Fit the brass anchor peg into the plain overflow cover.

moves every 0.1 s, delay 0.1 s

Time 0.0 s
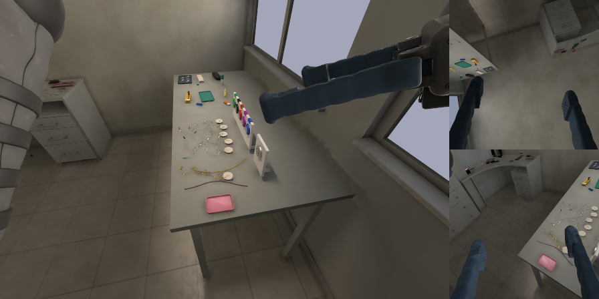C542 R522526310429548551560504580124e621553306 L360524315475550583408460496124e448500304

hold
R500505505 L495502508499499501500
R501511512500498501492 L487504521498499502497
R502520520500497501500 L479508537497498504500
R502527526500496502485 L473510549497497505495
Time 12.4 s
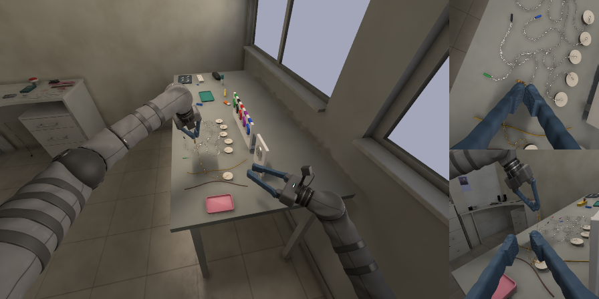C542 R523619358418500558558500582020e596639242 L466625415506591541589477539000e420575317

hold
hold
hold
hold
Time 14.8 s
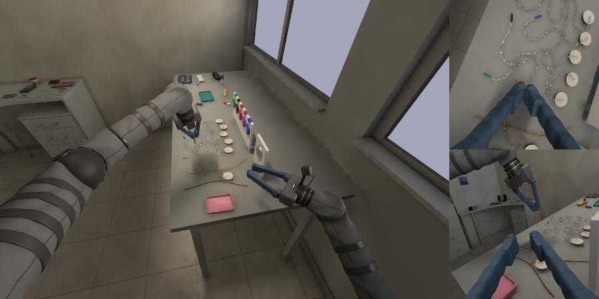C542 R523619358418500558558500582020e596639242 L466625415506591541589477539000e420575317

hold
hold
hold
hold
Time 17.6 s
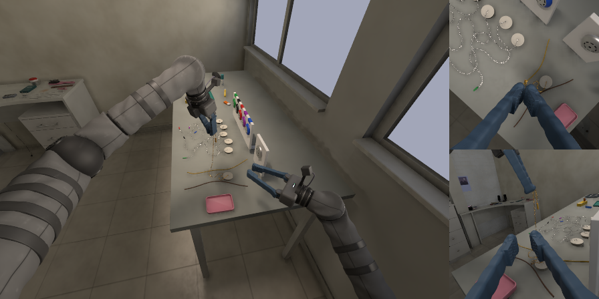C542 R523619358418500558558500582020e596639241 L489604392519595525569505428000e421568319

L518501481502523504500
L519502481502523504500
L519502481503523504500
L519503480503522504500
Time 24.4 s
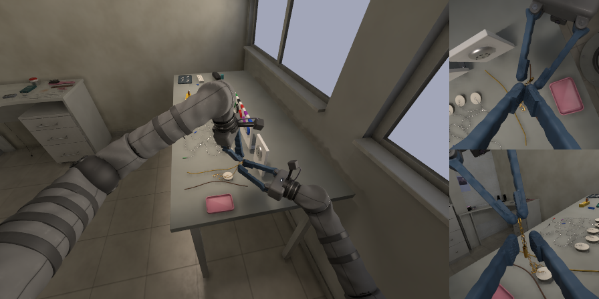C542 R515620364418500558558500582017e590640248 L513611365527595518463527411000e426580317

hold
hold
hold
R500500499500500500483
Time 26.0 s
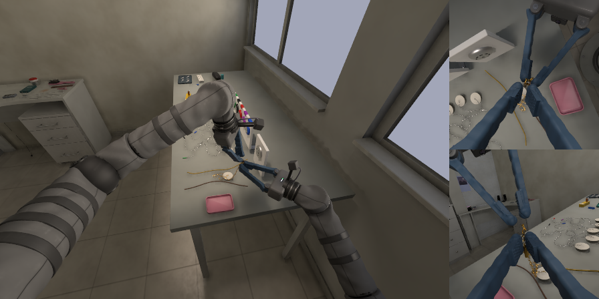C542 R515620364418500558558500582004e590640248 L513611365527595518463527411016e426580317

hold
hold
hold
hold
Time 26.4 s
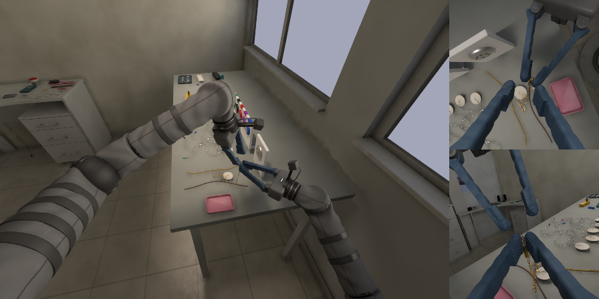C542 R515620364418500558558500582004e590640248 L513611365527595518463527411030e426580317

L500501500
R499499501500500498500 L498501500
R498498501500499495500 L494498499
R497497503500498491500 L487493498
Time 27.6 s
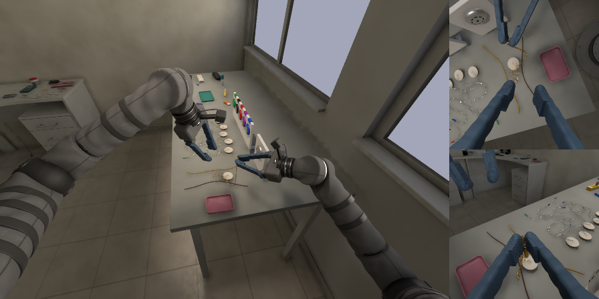C542 R512619370422540549542475587004e605626274 L484602360528594518464528411030e400576310

R499505514499495477500 L455494493
R500505514499495477500 L462495494
R501506514499495477500 L469496495
R501506514500495477500 L478497497
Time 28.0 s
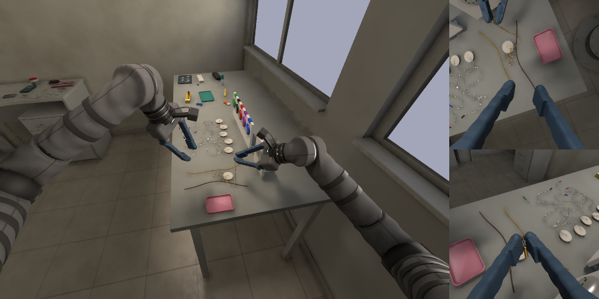C542 R512621375433560545529466589004e607614289 L469600358528594518464528411030e389574304

R503506515500495477500
R504506514500495477500e491468536
R505507513499495477500e488468534
R505507512499495477500e489464533
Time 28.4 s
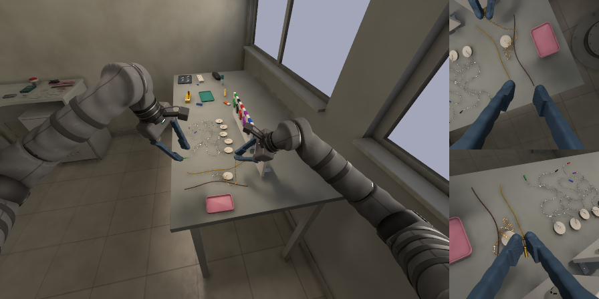C542 R513623379447574541515460590004e605606298 L466599358528594518463527411030e387574302

R506507512499495477500e492458532
R508507511500495477500e492456530
R510507509500495477500e491456527
R511506508500495478500e490457524
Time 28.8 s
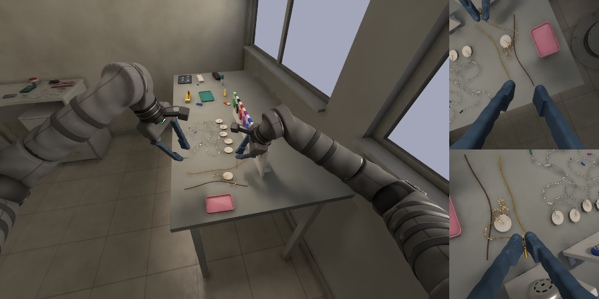C542 R515626384470587538496459591004e601589312 L466599358527595518463527411030e387574303

R511504507499496480500e490459521
R511504505499497483500e490464517
R510503503500497486500e491471513
R509502502500498490500e495478508
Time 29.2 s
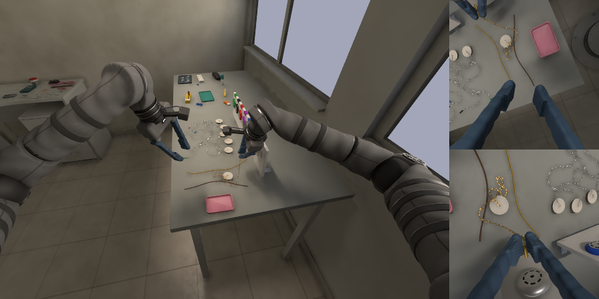C542 R519627386486592537484461591004e598578317 L466599358527595518463527411030e387574302

R507500501500499494500e499484504
R505500501e501490502
hold
hold
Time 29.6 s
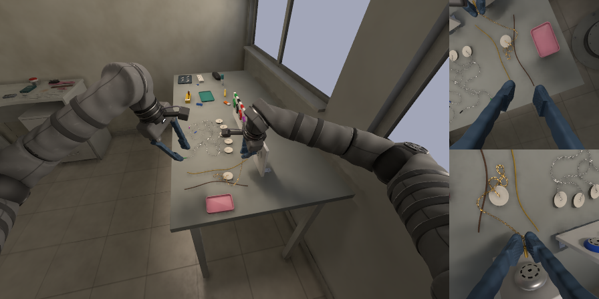C542 R521627386492593537480462591004e598572319 L466599358527595518463527411030e387574302

hold
hold
hold
hold
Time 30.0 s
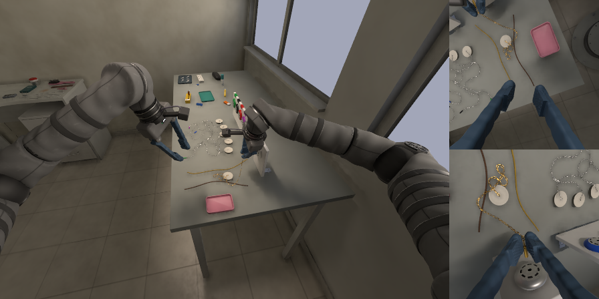C542 R521627386492593537480462591004e598572319 L466599358527595518463527411030e387574302

hold
hold
hold
hold
R505500502
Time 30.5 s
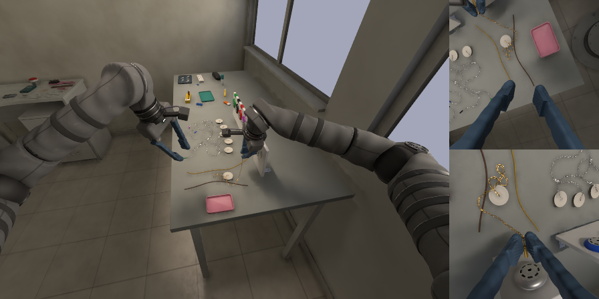C542 R521627386492593537480462591004e598572319 L466599358527595518463527411030e387574302

R511500503
R514500504
R513500503
R510500502
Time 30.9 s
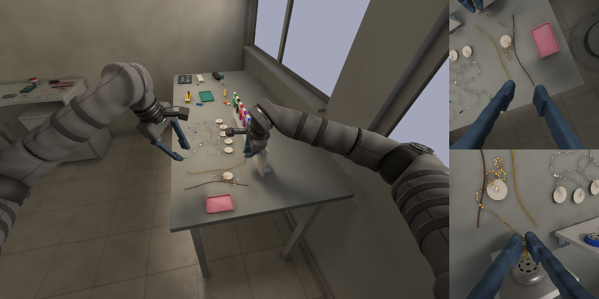C542 R525627387492593537480462591004e600572318 L466599358528595518463527411030e387574302

R507500502
hold
hold
hold
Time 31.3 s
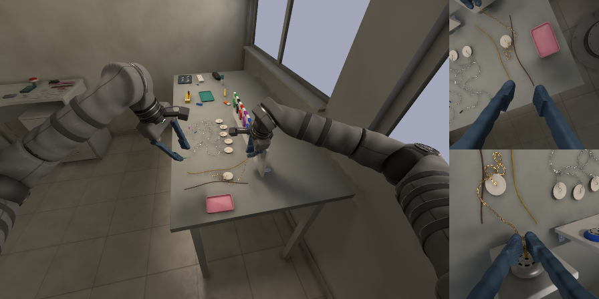C542 R527627388492593537480462591004e601572317 L466599358528595518463527411030e387574302

hold
hold
hold
hold
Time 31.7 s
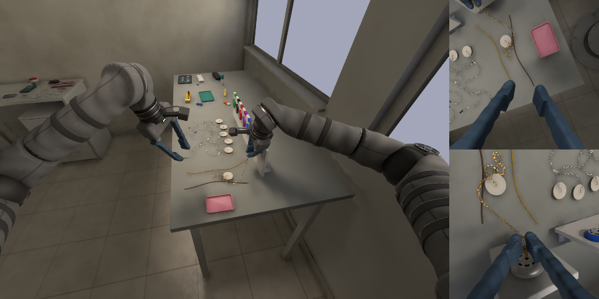C542 R527627388492593537480462591004e601572317 L466599358527595518463527411030e387574302

hold
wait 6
R501499500
R502498499
R503499500
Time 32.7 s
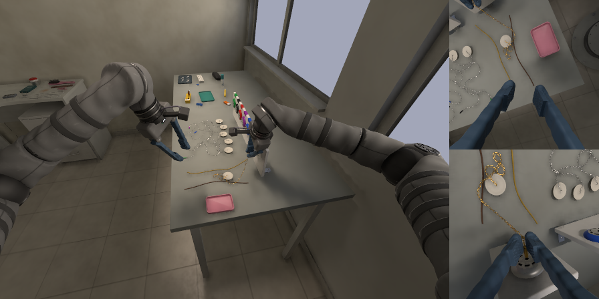C542 R527627388492593537480462591004e601572317 L466599358527595518463527411030e387574302

hold
R502501501
R502501501
R503501500
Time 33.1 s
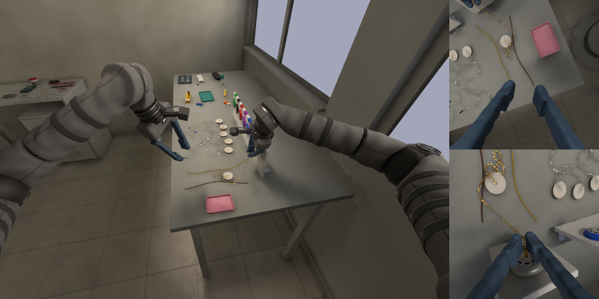C542 R528627388492593537480462591004e602571317 L466599358527595518463527411030e387574302

R503500500
hold
hold
hold
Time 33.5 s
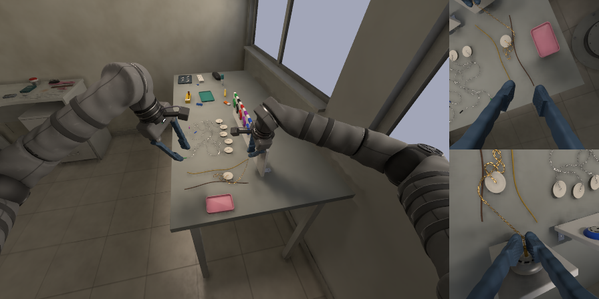C542 R528627388492593537480462590004e602571317 L466599358527595518463527411030e387574302

R503500501
R505500501
R506500502
R507500502500500500500 L500500500
hold
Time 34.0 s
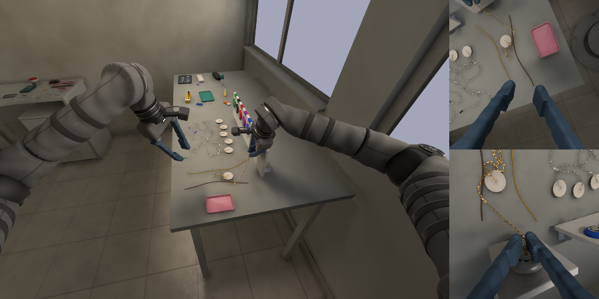C542 R529627388492593537480462590004e603571317 L466599358528595518463527411030e387574302

hold
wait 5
R500500500500500500500
hold
hold
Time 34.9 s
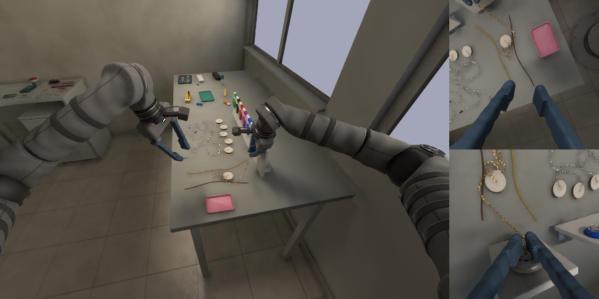C542 R529627388491593537480462590004e603571317 L466599358528595518463527411030e387574302

R501500500
R500500500
hold
hold
hold
R500500500500500500511
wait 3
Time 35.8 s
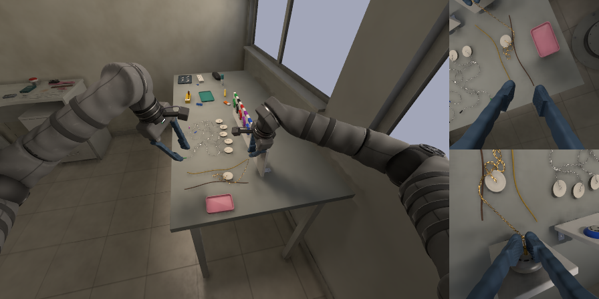C542 R529627388491593537480462590011e603571317 L466599358527595518463527411030e387574302

hold
hold
hold
hold
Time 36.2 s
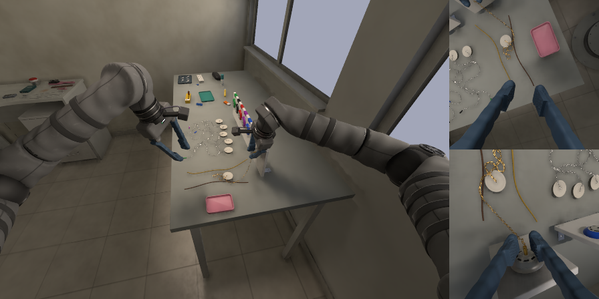C542 R529627388491593537480462590017e603571317 L466599358527595518463527411030e387574302

R500500500
hold
R499501500
R496501500500501499500
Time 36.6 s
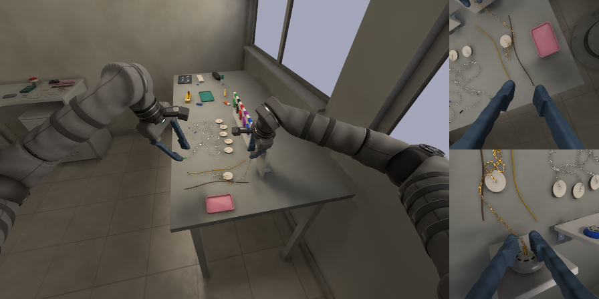C542 R529627388491593537480462590017e603571317 L466599358527595518463527411030e387574302

R488502498
R484501497
R488501498500500500500
R494500499
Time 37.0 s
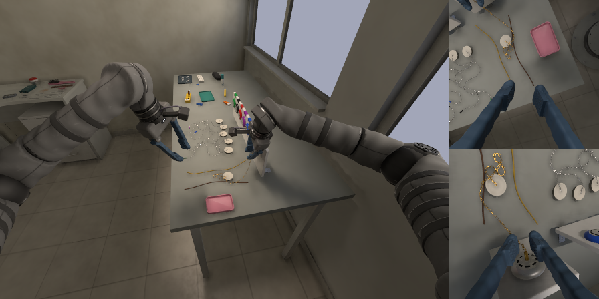C542 R526628387492593537480463591017e600571318 L466599358527595518463527411030e387574302

hold
R500500500500500500483
R500500500
hold
hold
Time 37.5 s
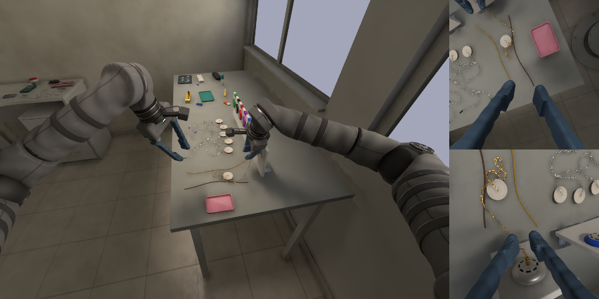C542 R524628387492593537480463591017e599571318 L466599358527595518463527411030e387574302

hold
hold
R501500500
R503500501
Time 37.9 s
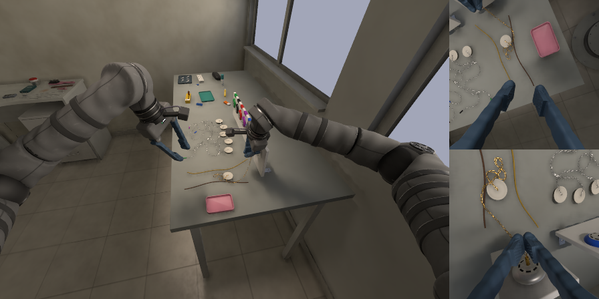C542 R524628387492593537480463591000e599571318 L466599358527595518463527411030e387574302

R507500501
R510500502
R512500502
R514500503500500500500
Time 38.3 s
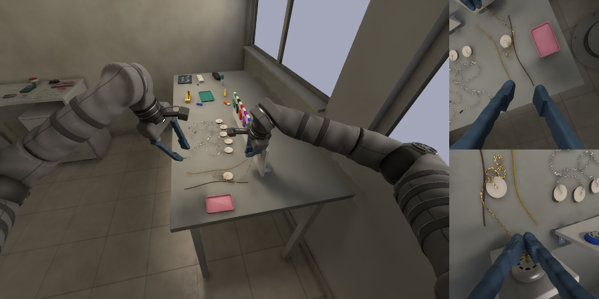C542 R526628387492593537480463591000e601571318 L466599358528595518463527411030e387574302

R515500503
R515500504
R512500503 L500500500
hold
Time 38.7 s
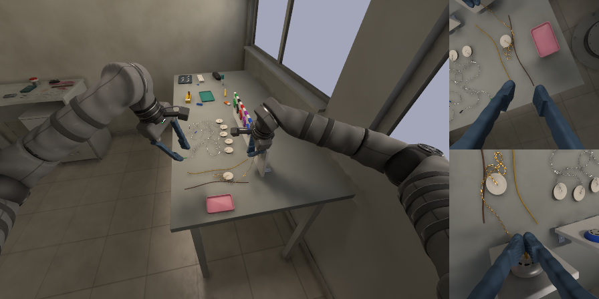C542 R528628388491593536479463590000e603571317 L466599358528594518463527411030e387574302

hold
hold
hold
hold
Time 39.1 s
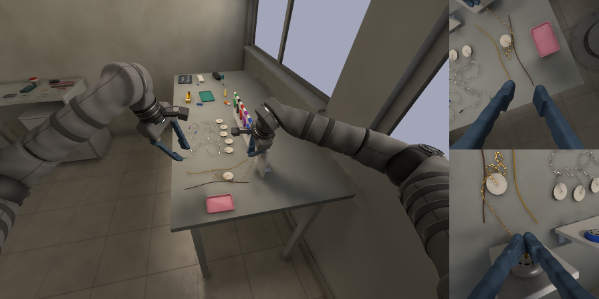C542 R528628388490593536479463590000e603571317 L466599358528594518463527411030e387574302

R512501503 L501500500
hold
hold
hold
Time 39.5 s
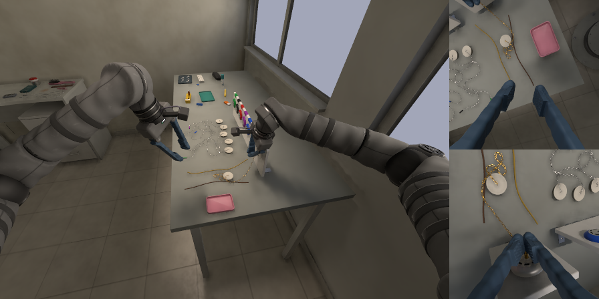C542 R528628388490593536479462590000e603571317 L466599358528594518463527411030e387574302

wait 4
R508501502
R505501501500502499510
R504501501500502499507
L501500500
hold
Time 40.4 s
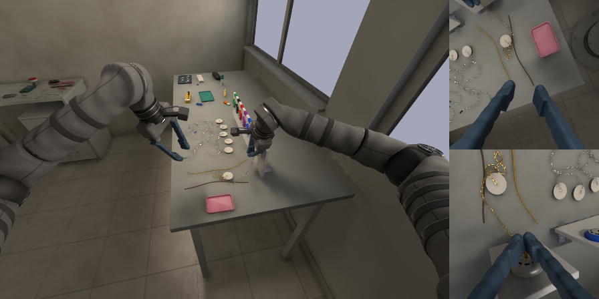C542 R528628388491593537480462590000e602571317 L466599358528595518463527411030e387574302

L501500500
hold
R500500500500500499487
hold
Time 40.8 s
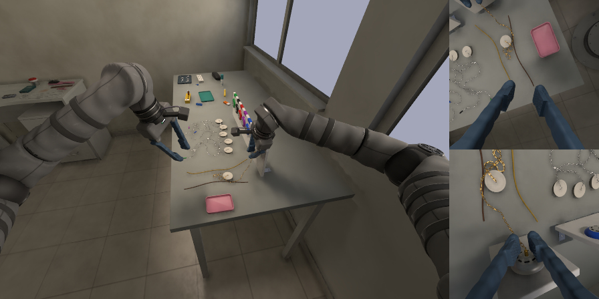C542 R528628388492593537480463591013e602571317 L466599358527595518464527411030e387574302

R501500500
hold
R501499500 L500500500
hold
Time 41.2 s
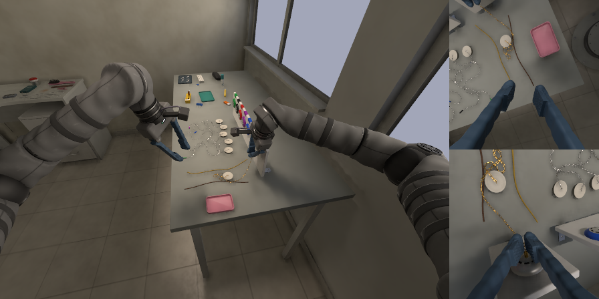C542 R528628388492593537480463591002e602571317 L466599358527595518463527411030e387574302

R500499500 L500500500
hold
R499499499
hold
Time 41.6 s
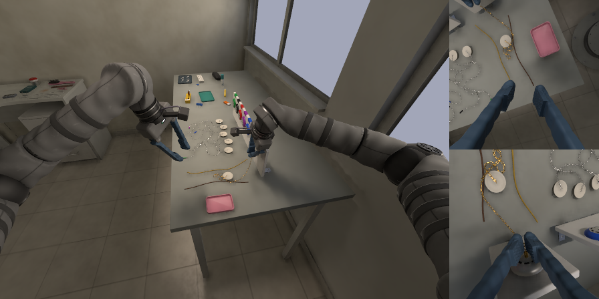C542 R528628388493593537480463591002e602571317 L466599358527595518463527411030e387574302

hold
hold
hold
hold
